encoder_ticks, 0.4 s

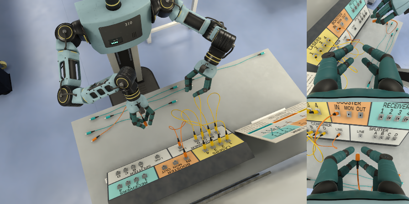R joints 69 21 -52 105 43 -105 143, 551 -56 226, 57 7 -82, 11 -99 0, 14, tips 19 -15 131, 19 15 131, -19 9 129, -19 -11 130. L joints 60 46 -25 104 89 -91 75, 525 170 299, 35 -61 -70, -87 -50 0, 20, tips 19 18 131, 19 -18 131, -19 -18 131, -19 18 131. Torso joints 639. Base. Camera 825 -102 1075, -37 12 -92, 38 93 -3
2833,2284,1455,3243,2539,855,3679,14,19,-15,131,19,15,131,-19,9,129,-19,-11,130,2726,2572,1767,3232,3062,1014,2907,20,19,18,131,19,-18,131,-19,-18,131,-19,18,131,639,0,0,2048

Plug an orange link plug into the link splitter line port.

2824,2193,1403,2917,2492,1010,3608,14,19,-15,132,19,15,131,-19,0,125,-20,-2,126,2726,2573,1768,3233,3064,1014,2907,19,19,18,131,19,-18,131,-19,-18,131,-19,18,131,639,0,0,2048
